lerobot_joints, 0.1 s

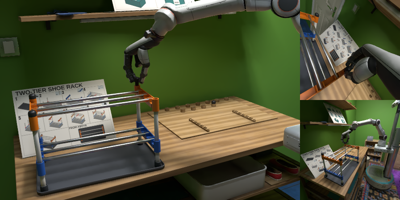R joints -49 36 64 -31 49 15, 603 590 311, 6 3 -100, 86 51 6, 18, tips 21 45 176, 34 85 178, 9 83 178, -14 61 80, -31 60 72. Torso joints 544. Base. Camera -603 1044 602, 88 -37 -29, -40 -92 -4
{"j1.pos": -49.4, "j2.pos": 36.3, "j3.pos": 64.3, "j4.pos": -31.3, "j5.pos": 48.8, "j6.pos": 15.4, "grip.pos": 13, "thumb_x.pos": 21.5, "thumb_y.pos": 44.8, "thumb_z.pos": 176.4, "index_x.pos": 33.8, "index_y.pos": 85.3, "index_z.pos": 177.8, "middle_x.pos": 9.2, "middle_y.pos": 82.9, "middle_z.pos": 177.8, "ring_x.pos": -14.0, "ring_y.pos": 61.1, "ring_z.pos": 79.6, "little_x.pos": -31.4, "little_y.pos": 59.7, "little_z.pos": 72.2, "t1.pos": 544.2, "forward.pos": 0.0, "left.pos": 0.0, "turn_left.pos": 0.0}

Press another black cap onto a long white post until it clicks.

{"j1.pos": -49.4, "j2.pos": 36.4, "j3.pos": 65.9, "j4.pos": -31.6, "j5.pos": 46.8, "j6.pos": 17.0, "grip.pos": 2, "thumb_x.pos": 21.4, "thumb_y.pos": 51.9, "thumb_z.pos": 174.2, "index_x.pos": 32.9, "index_y.pos": 82.6, "index_z.pos": 177.5, "middle_x.pos": 8.9, "middle_y.pos": 78.1, "middle_z.pos": 175.9, "ring_x.pos": -14.2, "ring_y.pos": 61.3, "ring_z.pos": 79.4, "little_x.pos": -30.8, "little_y.pos": 59.7, "little_z.pos": 72.2, "t1.pos": 544.2, "forward.pos": 0.0, "left.pos": 0.2, "turn_left.pos": 0.0}
